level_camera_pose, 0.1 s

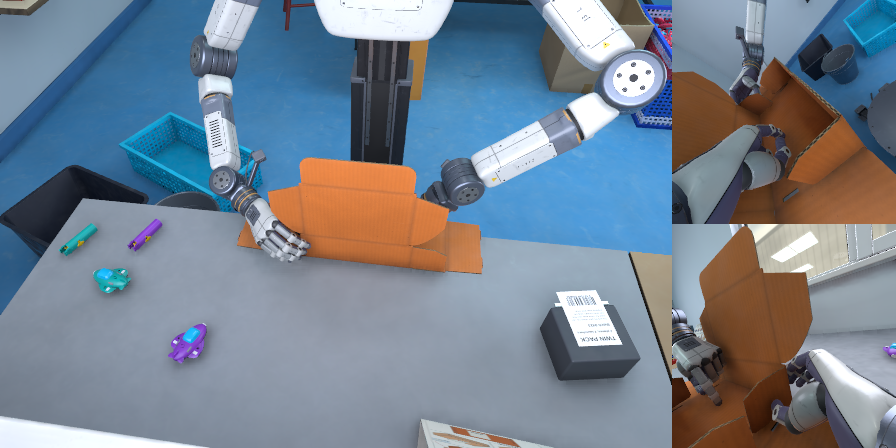R -82 813 704, 84 52 -17, 4 -37 -93, 34, tips 16 31 122, 20 79 125, 4 81 125, -13 83 121, -27 85 109. L 123 837 700, -6 98 -17, 99 3 -16, 0, tips 33 -78 95, 29 -110 121, 5 -40 64, -10 -38 58, -22 -38 54. Base. Camera 1608, -1 74 68, 100 1 0
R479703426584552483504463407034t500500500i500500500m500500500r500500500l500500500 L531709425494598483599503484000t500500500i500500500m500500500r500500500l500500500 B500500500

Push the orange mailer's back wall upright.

R482705426580551469491459409020t500506499i500488499m500490500r500489500l500489500 L532711425497598482599500484000i501504501
